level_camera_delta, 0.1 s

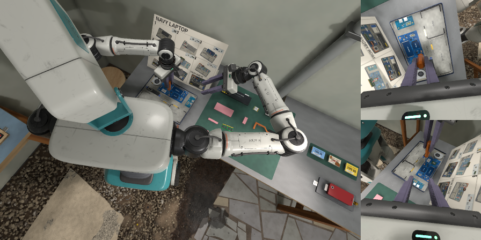R 143 765 435, -70 71 8, 12 0 99, 44. L -39 800 476, 0 100 1, -65 0 -76, 20. Base. Camera 940, 3 95 32, 100 -3 0

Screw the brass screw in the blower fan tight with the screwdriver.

R500501501500500500500 L499504498499561500490 B500500500
